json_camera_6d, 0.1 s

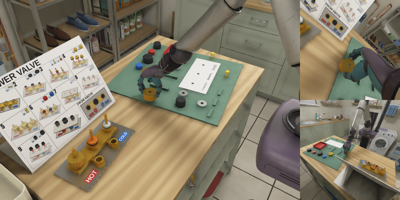R 2 -32 1062, 1 76 64, -86 -32 39, 47, tips 15 16 124, 24 79 125, 5 78 125, -10 41 58, -21 41 53. Base. Camera 1577, 0 -77 -64
{"arm": {"position": [0.002, -0.032, 1.062], "rotation": [-0.504, 0.559, -0.659, -0.864, -0.320, 0.389], "gripper": 0.047, "thumb": [0.015, 0.016, 0.124], "index": [0.024, 0.079, 0.125], "middle": [0.005, 0.078, 0.125], "ring": [-0.010, 0.041, 0.058], "little": [-0.021, 0.041, 0.053]}, "base": [0.000, 0.000, 0.000]}

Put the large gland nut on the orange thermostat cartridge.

{"arm": {"position": [-0.018, -0.017, 1.026], "rotation": [-0.313, 0.608, -0.730, -0.950, -0.194, 0.246], "gripper": 0.032, "thumb": [0.018, 0.053, 0.113], "index": [0.022, 0.059, 0.121], "middle": [0.005, 0.058, 0.119], "ring": [-0.011, 0.042, 0.056], "little": [-0.021, 0.042, 0.051]}, "base": [0.000, 0.000, 0.000]}
